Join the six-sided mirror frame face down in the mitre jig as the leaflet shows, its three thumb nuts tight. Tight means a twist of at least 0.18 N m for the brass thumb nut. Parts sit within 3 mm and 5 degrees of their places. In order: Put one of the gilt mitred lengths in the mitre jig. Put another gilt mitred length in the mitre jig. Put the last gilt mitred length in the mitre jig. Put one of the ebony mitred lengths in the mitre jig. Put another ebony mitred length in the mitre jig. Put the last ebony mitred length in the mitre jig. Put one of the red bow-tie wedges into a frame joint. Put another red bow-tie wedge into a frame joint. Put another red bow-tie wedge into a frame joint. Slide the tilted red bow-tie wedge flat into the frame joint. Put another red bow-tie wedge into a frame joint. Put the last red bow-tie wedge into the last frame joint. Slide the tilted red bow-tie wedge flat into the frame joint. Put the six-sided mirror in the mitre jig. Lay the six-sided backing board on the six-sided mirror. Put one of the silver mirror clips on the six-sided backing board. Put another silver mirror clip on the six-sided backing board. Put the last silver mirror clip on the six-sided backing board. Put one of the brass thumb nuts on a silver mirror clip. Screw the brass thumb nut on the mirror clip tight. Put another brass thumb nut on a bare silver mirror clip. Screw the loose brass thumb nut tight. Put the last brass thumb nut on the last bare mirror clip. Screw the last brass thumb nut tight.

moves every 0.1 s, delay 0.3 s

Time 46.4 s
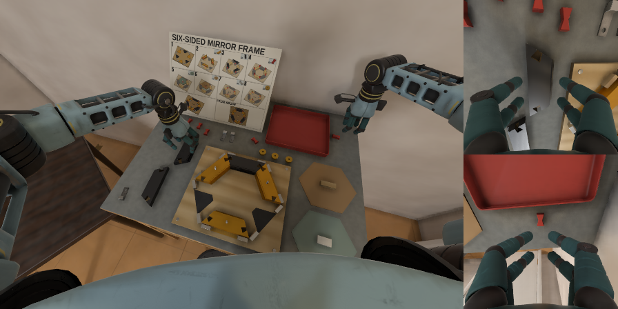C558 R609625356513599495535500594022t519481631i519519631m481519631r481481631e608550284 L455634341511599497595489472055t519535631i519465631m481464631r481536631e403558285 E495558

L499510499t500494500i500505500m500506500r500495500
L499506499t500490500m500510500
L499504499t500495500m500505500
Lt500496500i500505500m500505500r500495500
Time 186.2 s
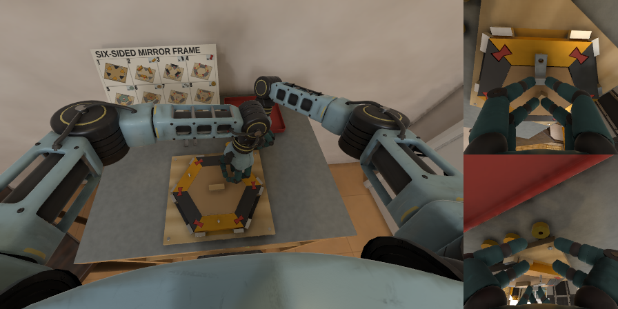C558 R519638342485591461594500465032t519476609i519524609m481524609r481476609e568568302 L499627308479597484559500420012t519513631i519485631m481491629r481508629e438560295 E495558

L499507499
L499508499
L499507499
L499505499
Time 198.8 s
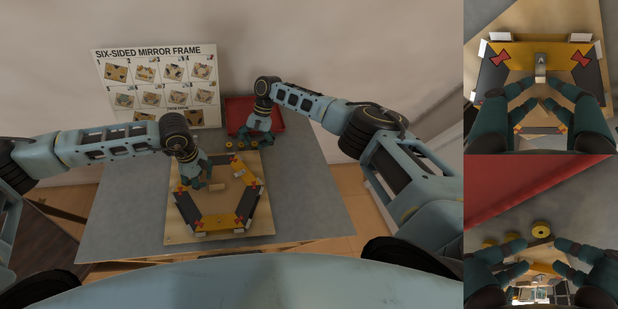C558 R519638342485591461594500465032t519476609i519524609m481524609r481476609e569569302 L474630306513599494542500591021t519518631i519481631m481486629r481515629e397565279 E495558

L489496546503446504500
L488498549504442503500
L487500550505441502500m500499500
L488499550506441501500e514499510
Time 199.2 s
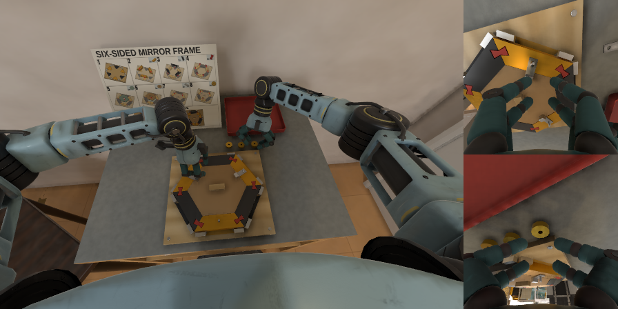C558 R519638342485591461594500465032t519476609i519524609m481524609r481476609e569569302 L472624316510599500506500600026t519521631i519479631m481480631r481521631e398563280 E495558

Re497497502 L488499551507441499500
L488499551508441497500
L487500550509441496500
L487502549510442495500
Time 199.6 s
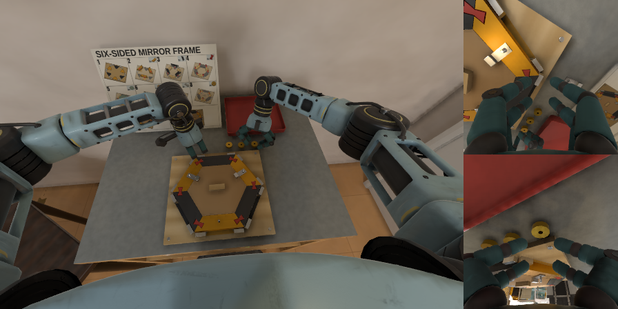C558 R519638342485591461594500465032t519476609i519524609m481524609r481476609e569569302 L468624333505599509441495581027t519521631i519479631m481479631r481521631e402563283 E495558

R500499499 L488508547511445493500
L490517542510451493500
L493524529508466495500
L496526516505481497500
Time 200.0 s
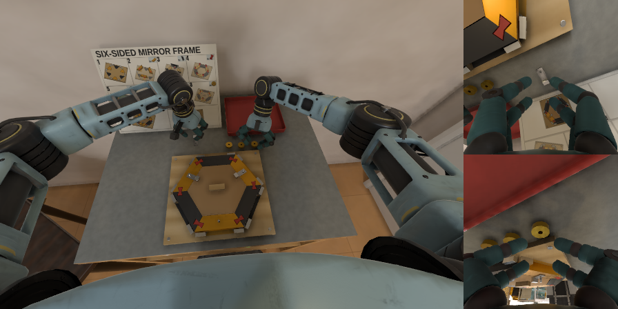C558 R519638342485591461594500465032t519476609i519524609m481524609r481476609e569568302 L463625351499598520403494524027t519521631i519479631m481478631r481521631e408564286 E495558

L498519505503492499500
hold
hold
hold
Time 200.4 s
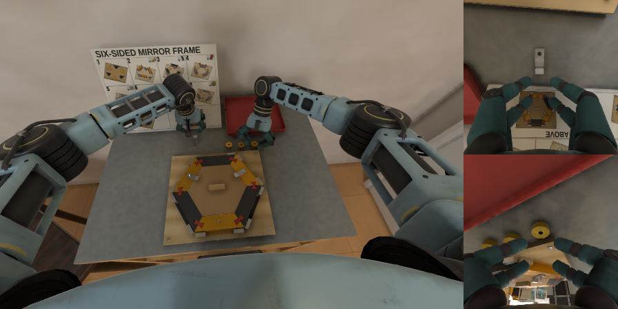C558 R519638342485591461594500465032t519476609i519524609m481524609r481476609e569568302 L461632361496596526401499485027t519521631i519479631m481478631r481521631e414568288 E495558

L500500499501500500500
hold
hold
hold
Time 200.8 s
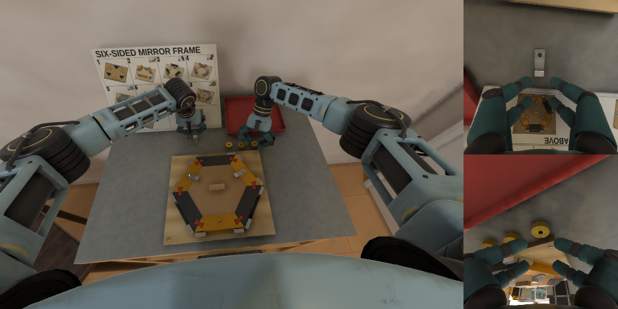C558 R519638342485591461594500465032t519476609i519524609m481524609r481476609e569568302 L461634361495596527401500484027t519521631i519479631m481478631r481521631e414569288 E495558

L501503499500501500500
L502507499500502500500
L502510499
L502510499
L501509499
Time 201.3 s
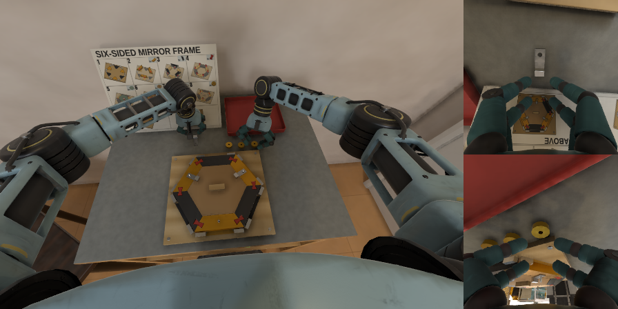C558 R519638342485591461594500465032t519476609i519524609m481524609r481476609e569568302 L461634361495596527401500484027t519521631i519479631m481478631r481521631e414569288 E495558

L500507498t500495500i500505500m500506500r500495500
L500505498t500490500m500510500r500490500
L500503498t500495500i500505500m500505500
Lt500495500i500505500m500505500r500496500
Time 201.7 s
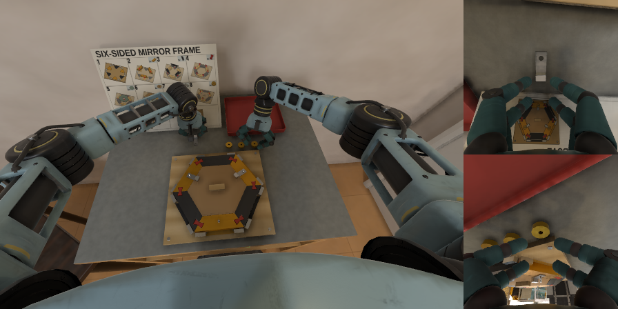C558 R519638342485591461594500465032t519476609i519524609m481524609r481476609e569568302 L461638361496596527401500485027t519521631i519479631m481478631r481521631e416570288 E495558

L500500499t500497500i500505500m500503500r500497500
Lt500497499i500505498m500505498r500496498
Lt500492496i500512494m500511495r500489495
Lt500488494i500519491m500517492r500483492
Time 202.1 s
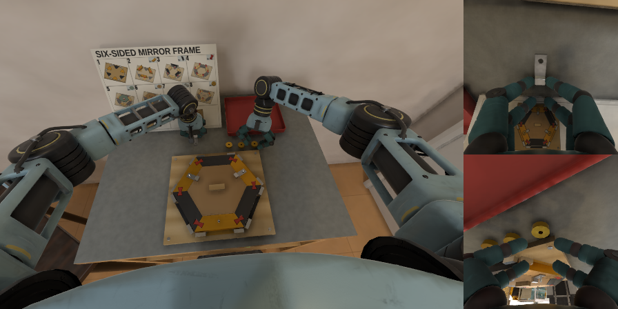C558 R519638342485591461594500465032t519476609i519524609m481524609r481476609e569568302 L461639361496596527401500486015t519514631i519483631m481485631r481513631e416571287 E495558

L500498499t500491496i500515494m500511495r500489495
L500486499t500495498i500510496m500503499r500497499
L500474498500502500500t500496499i500508497m500501500r500499500
L502463493500512503500
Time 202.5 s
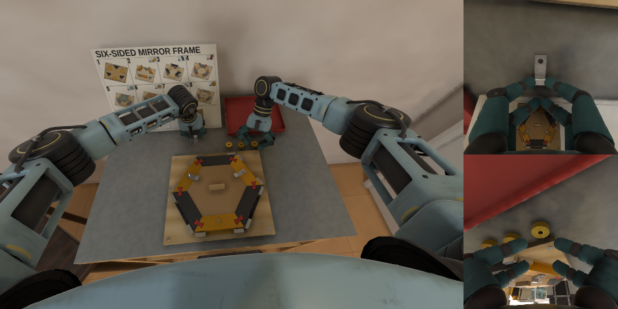C558 R519638342485591461594500465032t519476609i519524609m481524609r481476609e569568302 L461639361496596527401500486011t519512630i519485630m481493628r481506628e416571287 E495558

L504461488499525507500t500495498i500509497m500503499r500497499
L506468482498539511500t500493497i500511496m500505498r500495498
L508479477497550514500t500492497i500513495m500507497r500493497
L509489474497557516500t500491496i500515494m500508496r500492496
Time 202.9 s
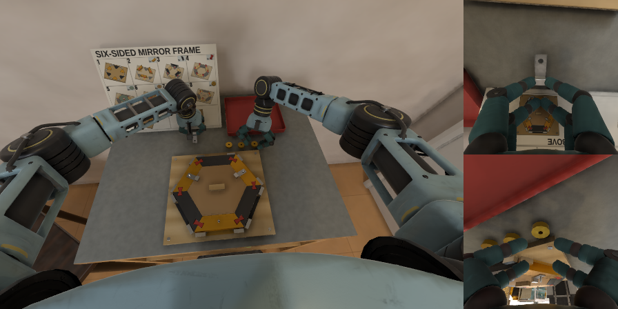C558 R519638342485591461594500465032t519476609i519524609m481524609r481476609e569568302 L461632361496596528401499490012t519513630i519485631m481493629r481506628e414568288 E495558

L509495473497560517500t500490496i500517493m500510495r500490495e491486499
L509498473497561518500t500489495i500519492m500511494r500489494
L509499473497561518500
L509500473497561517500t500489495m500511494r500489494
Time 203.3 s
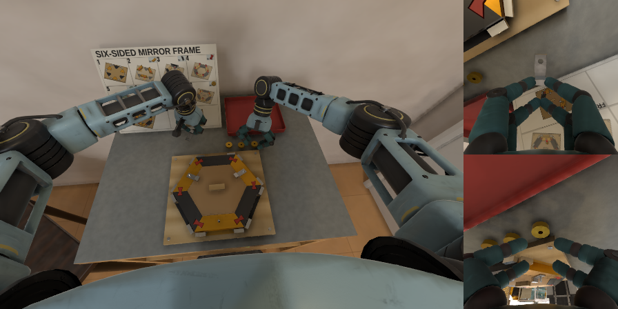C558 R519638342485591461594500465032t519476609i519524609m481524609r481476609e569568302 L464624354496596528410485541011t519512630i519485631m481493628r481506628e409563287 E495558

L509500472497560517500i500519491
L509499473497560517500
L509500473497560517500t500489495m500512494r500488494
L510499473497561517500
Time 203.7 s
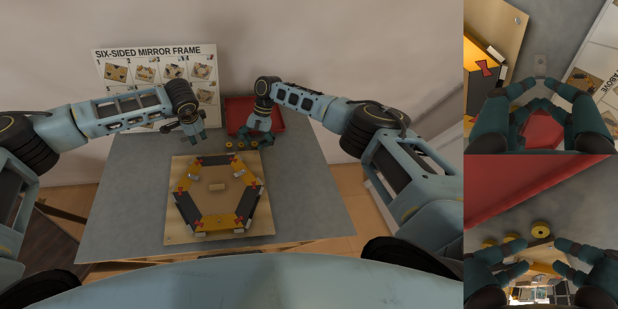C558 R519638342485591461594500465032t519476609i519524609m481524609r481476609e569568302 L467624345496596528464473589010t519512630i519486631m481494628r481505628e406559287 E495558

L510500473497561517500e500486502
L509500473497561517500
L509500472497560517500
L509499472497560517500
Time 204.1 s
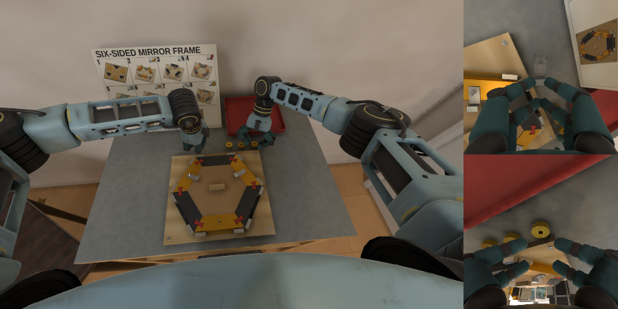C558 R519638342485591461594500465032t519476609i519524609m481524609r481476609e569568302 L470624336497596527536476590010t519512630i519486630m481494628r481505628e405556287 E495558

L509499473498560517500
L509499473498561517500
L510500473497561517500
L510500473497561517500
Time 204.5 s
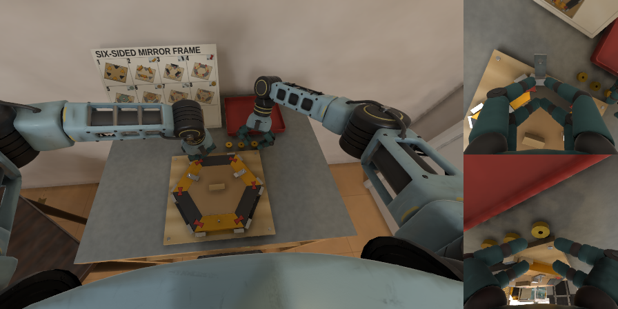C558 R519638342485591461594500465032t519476609i519524609m481524609r481476609e569568302 L473624327497596527590491543010t519512630i519486630m481494628r481505628e405551287 E495558

L510500473497560516500e508486504
L509499473498560516500e508483504
L508499473498560517500
L509499473498560517500
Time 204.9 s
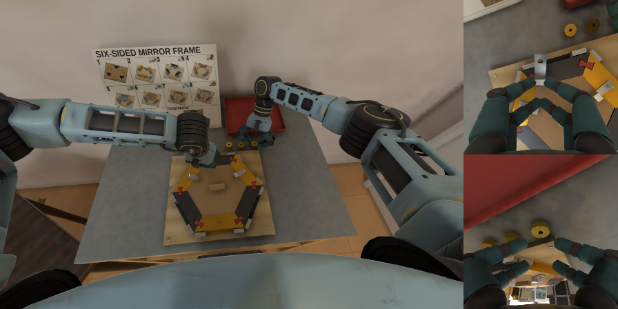C558 R519638342485591461594500465032t519476609i519524609m481524609r481476609e569568302 L476624318497596527595511472010t519512630i519486630m481494628r481505628e407548288 E495558

L509500473497560517500
L509500473497561517500
L509500473497561517500
L510499473498561516500
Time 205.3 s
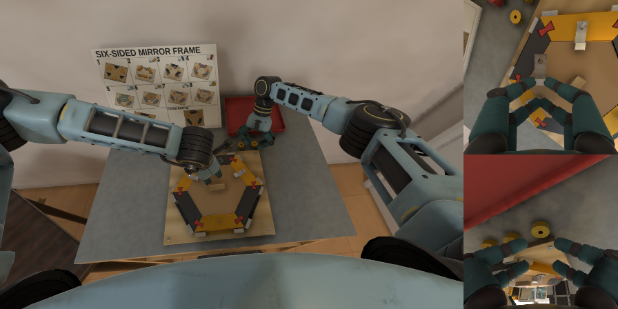C558 R519638342485591461594500465032t519476609i519524609m481524609r481476609e569568302 L480624309497596527551525417010t519512630i519486630m481494628r481505628e410542290 E495558

L510500473498560516500
L509500473498560517500
L509500473498560517500
L509499473498559516500e525482502
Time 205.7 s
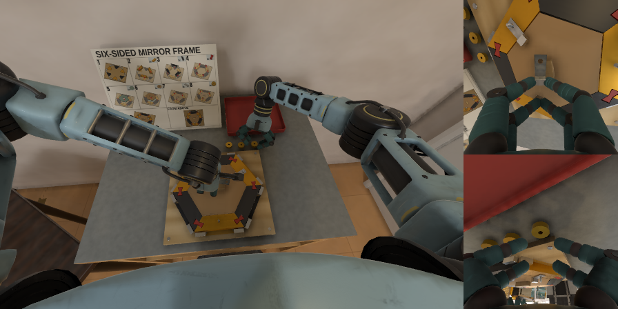C558 R519638342485591461594500465032t519476609i519524609m481524609r481476609e569568302 L483624300497596527478526406010t519512630i519486630m481494628r481505628e416537292 E495558

L508499475498556515500
L506502479498546513500
L505505484499534510500
L503505490499521506500
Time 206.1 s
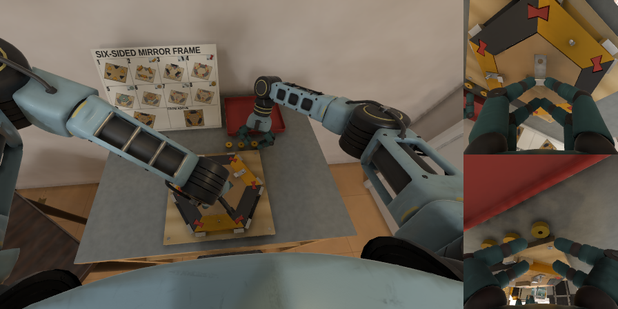C558 R519638342485591461594500465032t519476609i519524609m481524609r481476609e568568302 L486624292498596527418514444010t519512630i519486630m481494628r481505628e424532293 E495558

L501503494499511503500
L500501497499505501500t500491497i500517493m500509496r500491496
Lt500495499i500511496m500503499r500497499
L500500498500501500500t500497500i500509497m500501500r500499500
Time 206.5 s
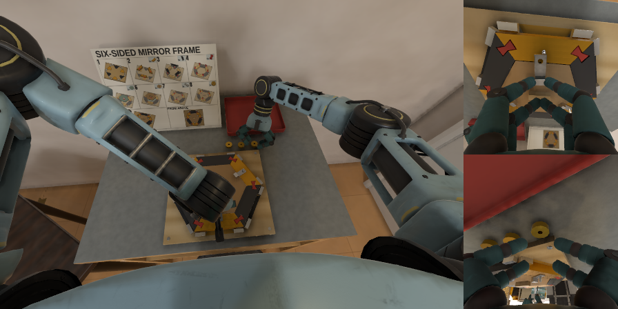C558 R519638342485591461594500465032t519476609i519524609m481524609r481476609e568568302 L488625286497596527401501486010t519512630i519486630m481494628r481505628e430529294 E495558

Lt500496499i500508497
Lm500501499r500499499
Li500507497
Lm500501499r500499499
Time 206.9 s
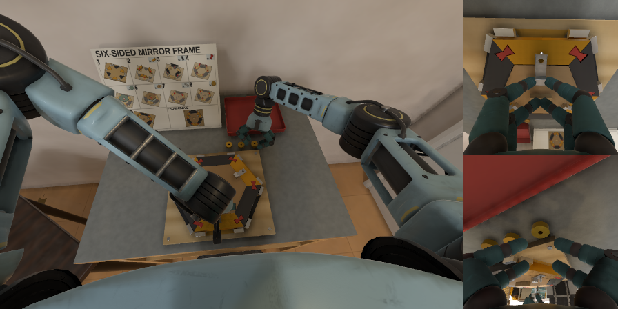C558 R519638342485591461594500465032t519476609i519524609m481524609r481476609e569568302 L488625285497597526400500491012t519513631i519486630m481493629r481506629e431529293 E495558

Li500506498
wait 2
L499503500500499500500
L498505500501498500500
L498505500
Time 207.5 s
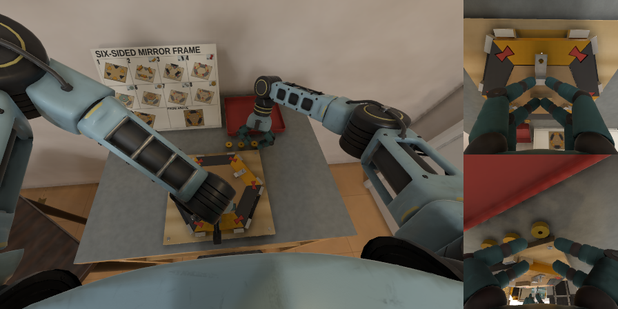C558 R519638342485591461594500465032t519476609i519524609m481524609r481476609e569568302 L488625285497597526400500491012t519513631i519485631m481492629r481507628e431529294 E495558

L498503499500498500500
L499501499500499500500
hold
hold
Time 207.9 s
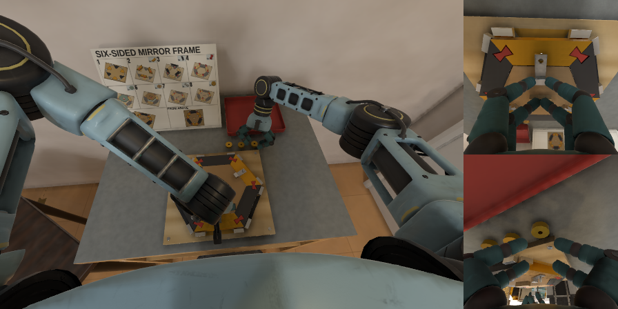C558 R519638342485591461594500465032t519476609i519524609m481524609r481476609e569568302 L488626286497596526401500490012t519513631i519485631m481492629r481507628e431530294 E495558

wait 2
L500501499
L500502499
L500504499
L500505499
L499507499
